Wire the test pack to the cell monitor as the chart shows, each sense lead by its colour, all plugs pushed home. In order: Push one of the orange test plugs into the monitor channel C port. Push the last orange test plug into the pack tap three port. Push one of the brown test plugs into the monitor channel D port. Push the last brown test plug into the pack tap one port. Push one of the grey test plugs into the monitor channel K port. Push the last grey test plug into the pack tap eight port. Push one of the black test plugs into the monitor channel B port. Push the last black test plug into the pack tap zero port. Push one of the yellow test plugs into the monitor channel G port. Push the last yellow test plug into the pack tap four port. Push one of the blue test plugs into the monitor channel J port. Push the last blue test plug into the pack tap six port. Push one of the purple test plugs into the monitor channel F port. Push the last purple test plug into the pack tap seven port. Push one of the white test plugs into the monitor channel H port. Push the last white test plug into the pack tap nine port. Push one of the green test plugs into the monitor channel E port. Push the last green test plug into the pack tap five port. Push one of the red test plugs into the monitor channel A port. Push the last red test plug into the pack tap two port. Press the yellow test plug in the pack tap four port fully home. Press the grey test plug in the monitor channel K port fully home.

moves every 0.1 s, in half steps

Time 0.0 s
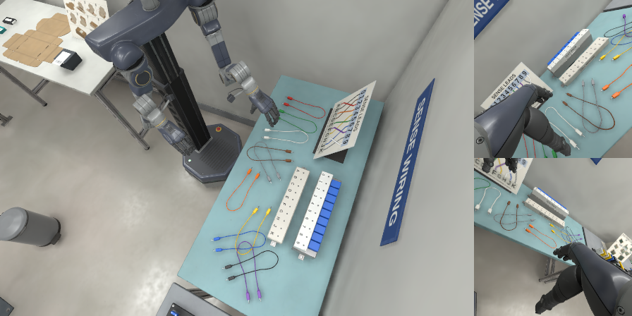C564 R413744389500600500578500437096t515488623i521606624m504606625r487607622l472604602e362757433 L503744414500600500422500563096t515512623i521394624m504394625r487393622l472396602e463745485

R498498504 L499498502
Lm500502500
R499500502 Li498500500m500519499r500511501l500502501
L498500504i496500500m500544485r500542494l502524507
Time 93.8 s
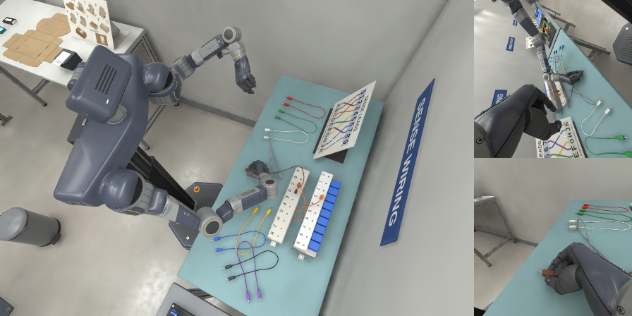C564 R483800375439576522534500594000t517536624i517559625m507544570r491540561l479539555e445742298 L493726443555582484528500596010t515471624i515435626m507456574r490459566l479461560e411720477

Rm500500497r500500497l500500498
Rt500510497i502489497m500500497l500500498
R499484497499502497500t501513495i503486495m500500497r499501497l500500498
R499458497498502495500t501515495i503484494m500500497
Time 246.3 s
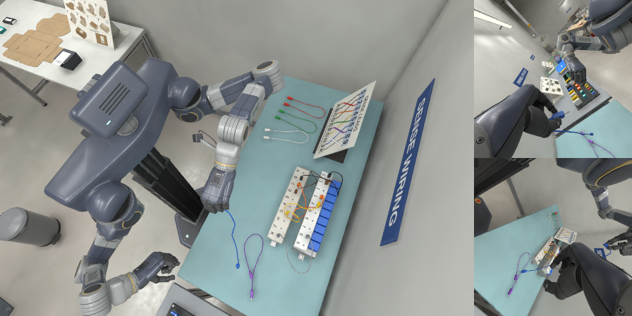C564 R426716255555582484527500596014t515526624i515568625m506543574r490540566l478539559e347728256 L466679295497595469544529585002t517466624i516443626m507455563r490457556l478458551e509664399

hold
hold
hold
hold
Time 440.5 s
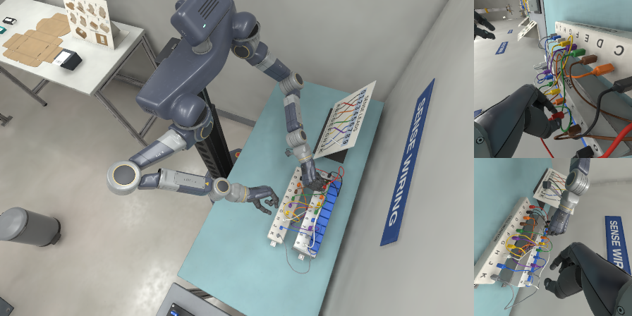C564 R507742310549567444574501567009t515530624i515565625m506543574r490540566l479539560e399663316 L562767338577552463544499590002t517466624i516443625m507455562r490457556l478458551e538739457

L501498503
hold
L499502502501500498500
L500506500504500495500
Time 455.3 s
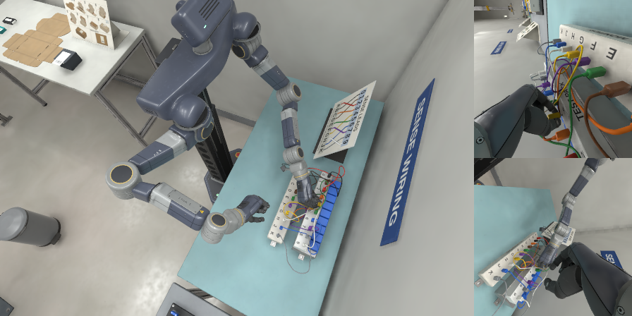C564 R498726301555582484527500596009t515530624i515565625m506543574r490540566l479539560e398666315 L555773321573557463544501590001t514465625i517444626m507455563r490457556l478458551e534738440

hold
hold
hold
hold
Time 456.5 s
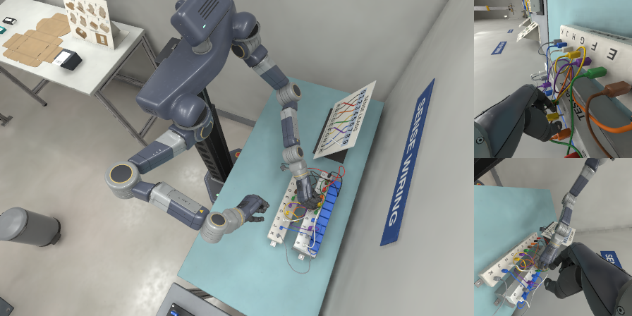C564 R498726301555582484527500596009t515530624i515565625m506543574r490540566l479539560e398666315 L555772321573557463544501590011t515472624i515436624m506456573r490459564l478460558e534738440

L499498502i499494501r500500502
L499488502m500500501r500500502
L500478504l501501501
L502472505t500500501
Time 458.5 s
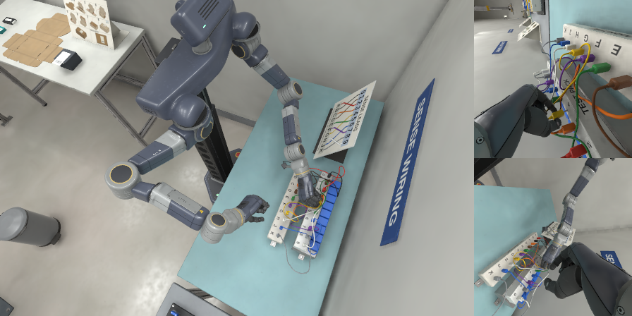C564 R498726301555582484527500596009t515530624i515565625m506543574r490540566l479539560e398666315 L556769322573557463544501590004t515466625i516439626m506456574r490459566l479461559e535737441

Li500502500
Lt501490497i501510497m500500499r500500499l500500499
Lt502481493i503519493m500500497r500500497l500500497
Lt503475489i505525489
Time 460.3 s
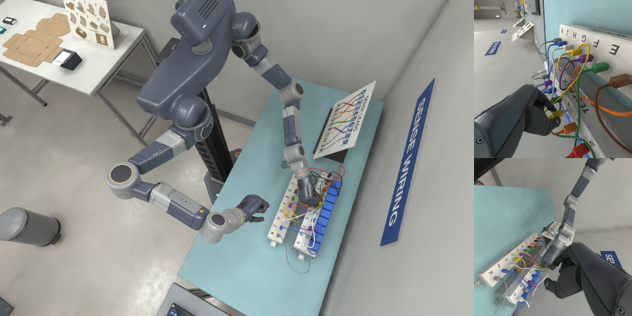C564 R498726301555582484527500596009t515530624i515565625m506543574r490540566l479539560e398666315 L556769322574558467544494589000t515463624i516441626m507455563r490457556l478459551e536734439

L499506502
hold
hold
hold
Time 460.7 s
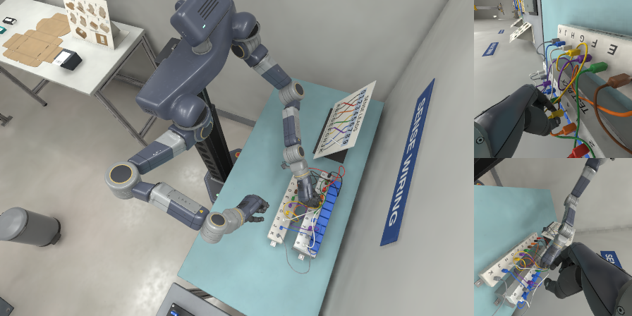C564 R498726301555582484527500596009t515530624i515565625m506543574r490540566l479539560e398666315 L556769321575558468544492589000t515463624i516441626m507455563r490457556l478459551e537734438

hold
L503512508t503473488i506529487
L505522513t505464481i508537479
L506532518t505463480i508538478
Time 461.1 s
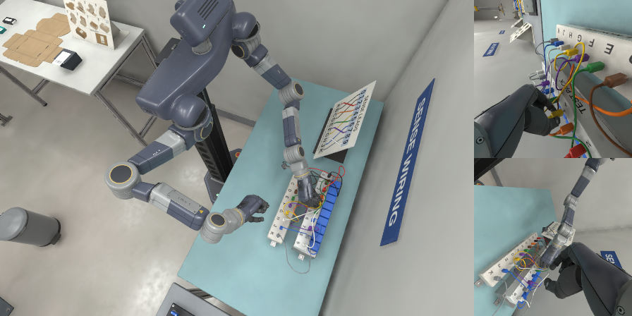C564 R498726301555582484527500596009t515530624i515565625m506543574r490540566l479539560e398666315 L556771322575558467545493589000t515462624i515440626m507455563r490457556l478459551e536735439

L506538518
L508538516
L509526515
hold
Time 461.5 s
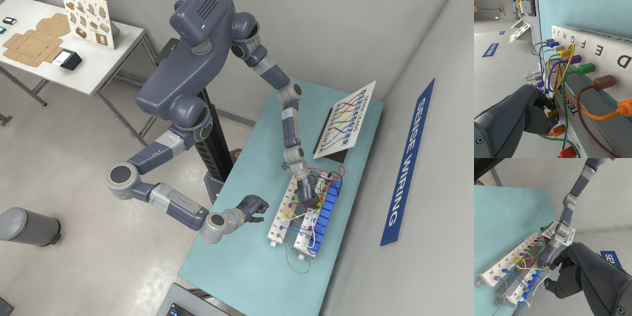C564 R498726301555582484527500596009t515530624i515565625m506543574r490540566l479539560e399666315 L556775323574558466545494589000t516457622i515436627m507455563r490457556l478459551e535736440

hold
hold
L506510511
L505510509t504470483i508541479
L501504503502498501500t503479489i507535484m500500502r500501502l500500501
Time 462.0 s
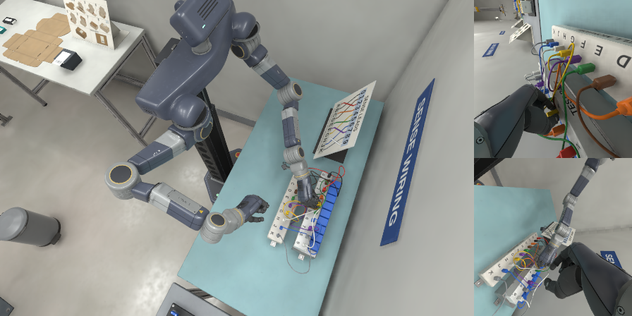C564 R498726301555582484527500596009t515530624i515565625m506543574r490540566l479539560e399666315 L556775323574558467545494589000t516457622i515436627m507455563r490457556l478459551e535736440

L497498497500500500500t501498498i503516494m500501506r500502505l500501503
Lt499511502i500501499m500503508r500504507l500501505
L497498501t499512501i500498499m499501508r500502507l501501504
Lt499511502
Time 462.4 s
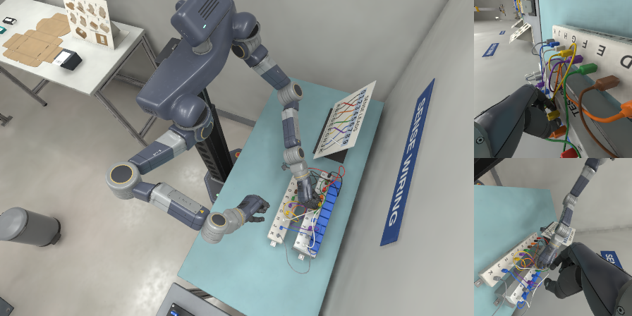C564 R498726301555582484527500596009t515530624i515565625m506543574r490540566l479539560e399666315 L556774322574558467545494589005t516466624i515437625m506457572r490460564l478460556e535736439

Lt499507501i500498500m500500502r500500502l500500502
Lt499507501m500500502r500500502
Ll500500502
L498496504t499508501i500497500
L493482508t499508501
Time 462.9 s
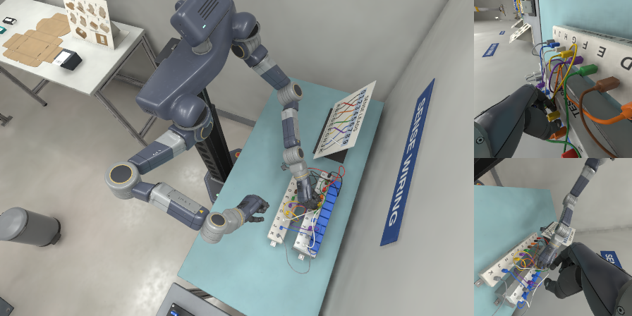C564 R498726301555582484527500596009t515530624i515565625m506543574r490540566l479539560e398666315 L556774322574558467545493589007t516469624i515436625m506457574r490460566l478460559e535736439

L481464509t498509501i499496500l501501501
L463442511500504500500i499497501
L445428508499506502500i500500501e514486497
L427436498498508504500t500497500i500502500
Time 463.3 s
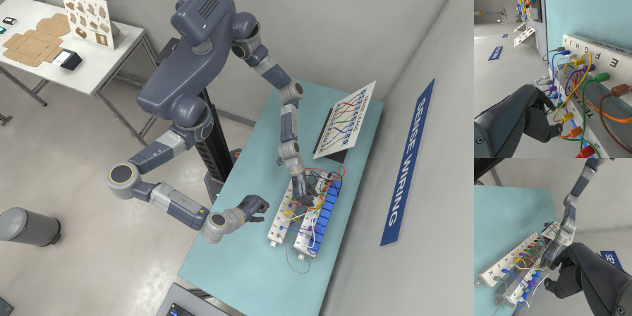C564 R498726301555582484527500596009t515530624i515565625m506543574r490540566l479539560e398666315 L548763323573558465547494588017t514477625i515433626m506457574r490460566l479461559e537735440

L416454489500510504500t501495500
L410480478500512504500
L409498469500512504500
L411514464501512503500
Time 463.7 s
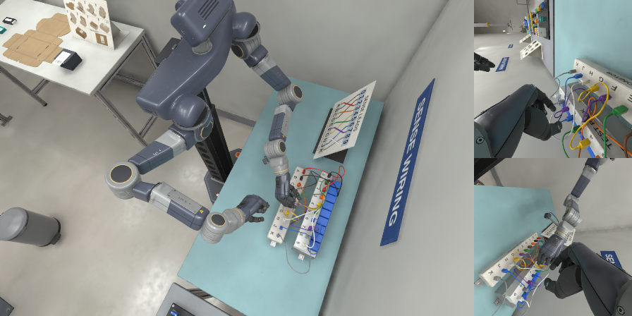C564 R498726301555582484527500596009t515530624i515565625m506543574r490540566l479539560e398666315 L532758320569560460554495584012t515473625i515435625m506457574r490460566l479461559e534733433

L414524462499510502500
L419536460498510504500
L424542458497510503500
L434550456497510503500
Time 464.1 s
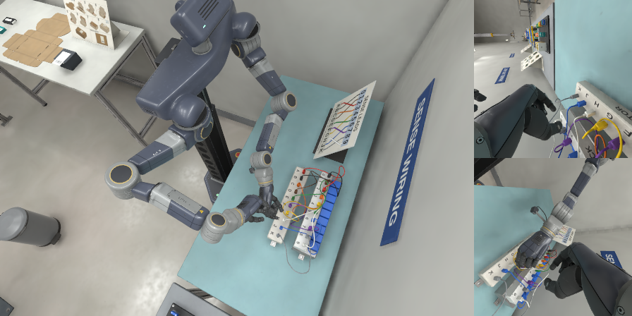C564 R498726301555582484527500596009t515530624i515565625m506543574r490540566l479539560e398666315 L511765309564562454561497579011t515472625i515435625m506457574r490460566l479461559e525733424

L447556455497510503500
L475552462496508500500
L500542474496506500500
L517528481
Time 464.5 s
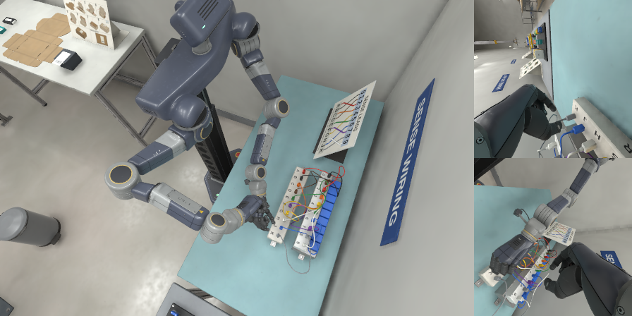C564 R498726301555582484527500596009t515530624i515565625m506543574r490540566l479539560e399666315 L504777300560562449565499576011t515472625i515435625m506457574r490460566l479461559e518732418

L522518483
L521514485
L521516485
L519514484
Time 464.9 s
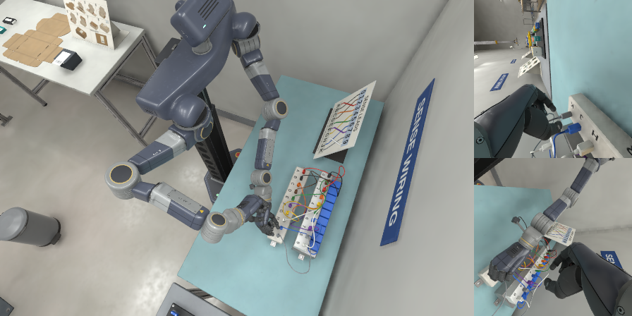C564 R498726301555582484527500596009t515530624i515565625m506543574r490540566l479539560e398666315 L509781296560562449565499576011t515472625i515435625m506457574r490460566l479461559e516729414

L519514486
L511508494
hold
L500498504
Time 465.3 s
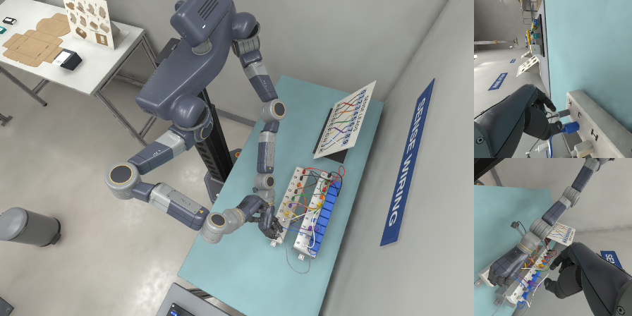C564 R498726301555582484527500596009t515530624i515565625m506543574r490540566l479539560e398666315 L512783293560561449565499576011t515472625i515435625m506457574r490460566l479461559e514728412

hold
hold
hold
L500500504t500500499
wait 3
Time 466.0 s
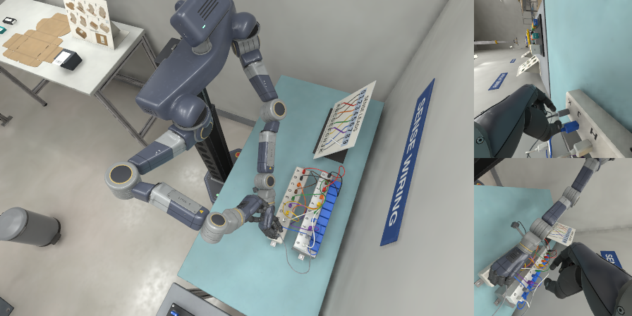C564 R498726301555582484527500596009t515530624i515565625m506543574r490540566l479539560e398666315 L512783293560561449565499576010t515471624i515435625m506457574r490460566l479461559e514728412

L498498504497500501500t500501501
Lt500498501i500504500
Lt500497501i500505500
Lt500495500i500505500
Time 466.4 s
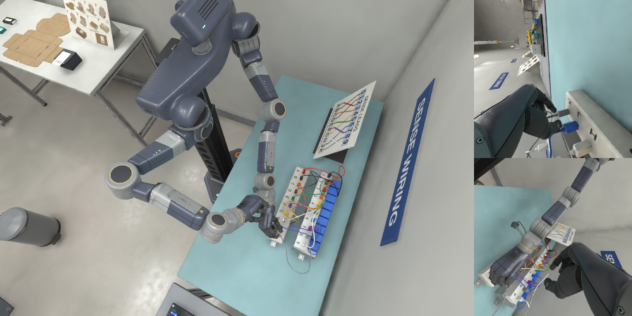C564 R498726301555582484527500596009t515530624i515565625m506543574r490540566l479539560e398666315 L512783293560561448565500576006t515469625i515438626m506457574r490460566l479461559e514728412

Lt500495500i500505500
Lt500495500i501505500
Lt500495500i501506500
Lt500495500i501507500
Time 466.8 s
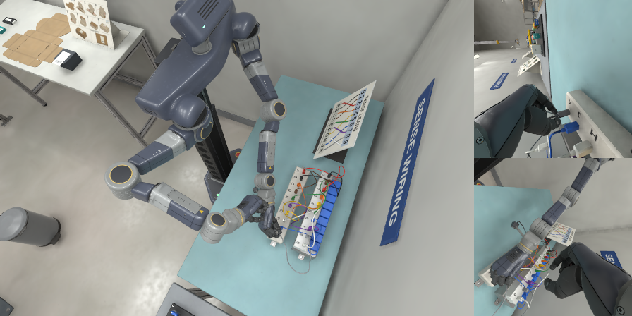C564 R498726301555582484527500596009t515530624i515565625m506543574r490540566l479539560e398666315 L512783293560561448566501576000t515463625i516443626m506457574r490460566l479461559e514728412

Lt500495500i501507499
Lt500498500
Lt501487495i502516494m500500499r500499498l500500499
Lt503475489i505527488m500500497r500500497l500500497
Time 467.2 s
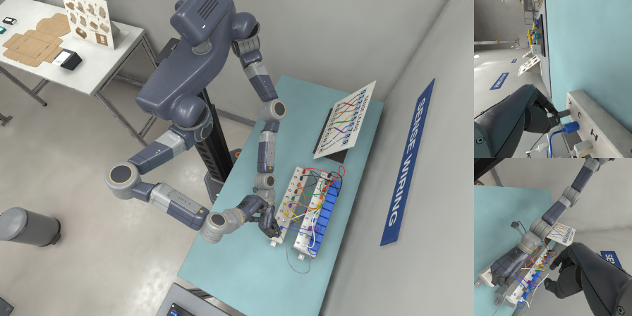C564 R498726301555582484527500596009t515530624i515565625m506543574r490540566l479539560e398666315 L512783293560561448566501576000t515461625i516445626m506457574r490460566l479461559e514728412

Lt504468484i507535482r500500497
Lm500500497r500500497l501500497
L502504505m500500497r500500497
L502508505m500500497r500500497l501499498
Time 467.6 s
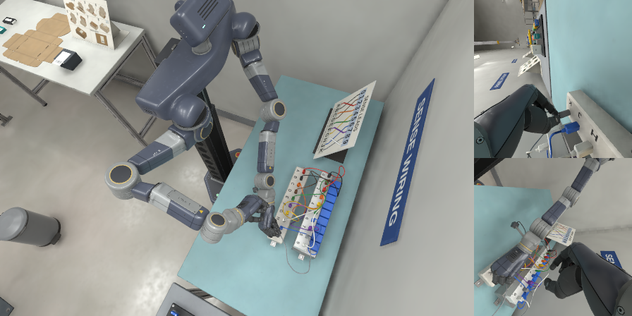C564 R498726301555582484527500596009t515530624i515565625m506543574r490540566l479539560e398666315 L512783293559561448566501575000t515461625i516447626m506457570r490460562l479461556e514728412

L502510505m500500497r500500497l500500498
L503514508m500500497l500500498
L503516508m500500497r500499497l500500498
L506516507
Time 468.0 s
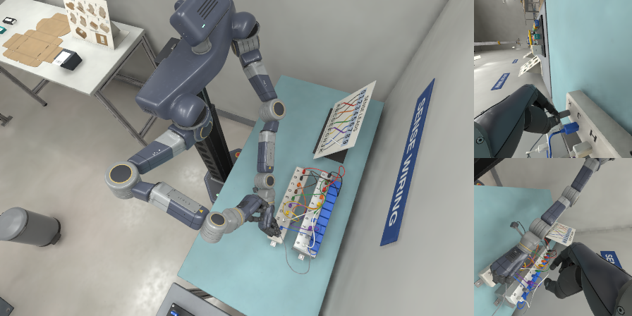C564 R498726301555582484527500596009t515530624i515565625m506543574r490540566l479539560e399666315 L512783293559560447566501575000t515461625i516447626m506457566r491460559l479460553e514728412

L506518507m500499497l500499499
Lr499499499l500499499
L507518509
L509520510
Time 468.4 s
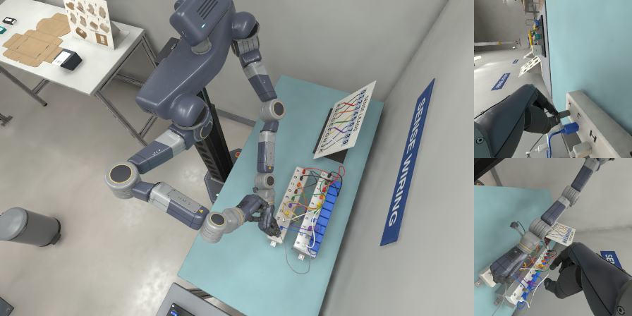C564 R498726301555582484527500596009t515530624i515565625m506543574r490540566l479539560e399666315 L512783293559560447566502575000t515461625i516447626m506456563r490459557l478459552e513729412

Lm500499499r500499499l500499499
L511520511
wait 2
L504510506502498501500t504472487i506529485m500500501r500499500l500500501
L500500504499500502500t502486494i503514494m500501505r500501504l500500503
L500498504t500503499i499493500m500501508r500502508l501502506
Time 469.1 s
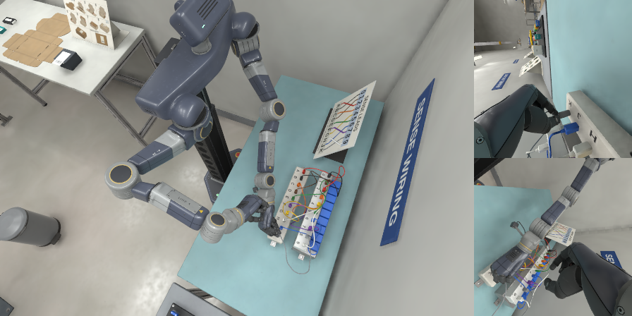C564 R498726301555582484527500596009t515530624i515565625m506543574r490540566l479539560e399666315 L512783293559560446566502575000t515461625i517446626m506455564r490458557l478458552e514729413

Lt500510500i499490499m500499507r500501506l501502506
L498500504t500511500i498489499m500500506r500500503
Li498491499m500500502r500500502l500501503
Lt500503500i499495500m500501501r500500502l500500502
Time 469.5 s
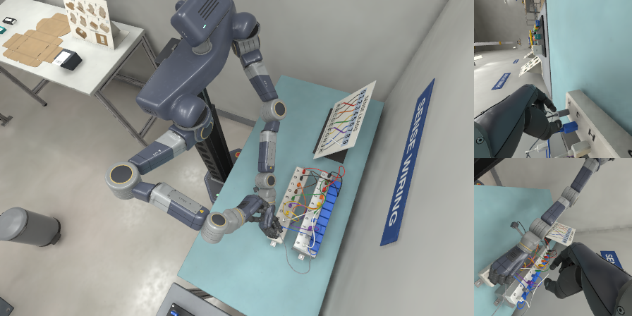C564 R498726301555582484527500596009t515530624i515565625m506543574r490540566l479539560e399666315 L512784293559561446566502575010t515470624i515435625m506455573r490459564l479461558e514729413

Li500500501m500501501r500500502l500500501
Li500502501
L495488507m500501501
L491472511m500500501
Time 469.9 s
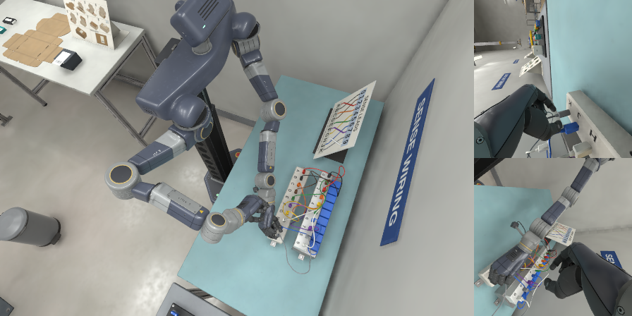C564 R498726301555582484527500596009t515530624i515565625m506543574r490540566l479539560e398666315 L511783294559560446566502575011t515471624i515435626m506457574r490459566l478461559e515729413

L484456517t499499500e525498512
L478440523t500499500e531498515
L472432527e528498516
L468432530
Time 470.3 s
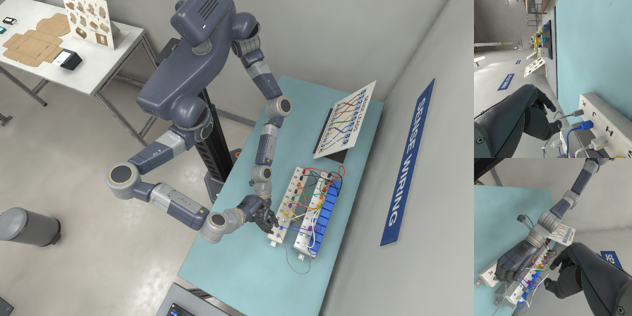C564 R498726301555582484527500596009t515530624i515565625m506543574r490540566l479539560e398666315 L507771298558560446566503575010t515470624i515435626m506456574r490459566l478461559e521730417

L472442527
L478456521
L488472513
L495488507
